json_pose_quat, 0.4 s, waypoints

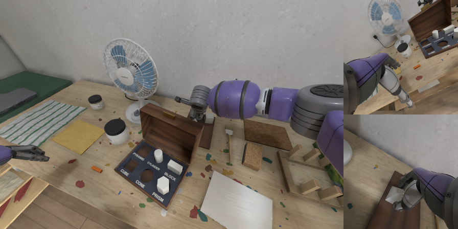R 602 -109 200, -6 10 -99, 91 -41 -10, 48, tips 15 16 124, 24 78 126, 7 79 126, -10 40 66. L 272 389 325, 0 0 -100, -96 29 0, 96, tips 15 12 123, 21 -106 124, 4 -106 125, -13 -107 122. Base. Head 0 43. Camera 142 0 670, 73 0 -68, 0 -100 0
{"right": {"position": [0.602, -0.109, 0.200], "rotation": [0.058, -0.838, -0.542, 0.001], "gripper": 0.048, "thumb": [0.015, 0.016, 0.124], "index": [0.024, 0.078, 0.126], "middle": [0.007, 0.079, 0.126], "ring": [-0.010, 0.040, 0.066]}, "left": {"position": [0.272, 0.389, 0.325], "rotation": [0.000, -0.594, 0.804, 0.000], "gripper": 0.096, "thumb": [0.015, 0.012, 0.123], "index": [0.021, -0.106, 0.124], "middle": [0.004, -0.106, 0.125], "ring": [-0.013, -0.107, 0.122]}, "base": [0.000, 0.000, 0.000], "head": [0.001, 0.752]}

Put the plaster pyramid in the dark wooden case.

{"right": {"position": [0.602, -0.109, 0.199], "gripper": 0.037, "thumb": [0.015, 0.021, 0.124], "index": [0.024, 0.072, 0.126], "middle": [0.007, 0.073, 0.126], "ring": [-0.010, 0.040, 0.065]}, "base": [0.000, 0.000, 0.001]}
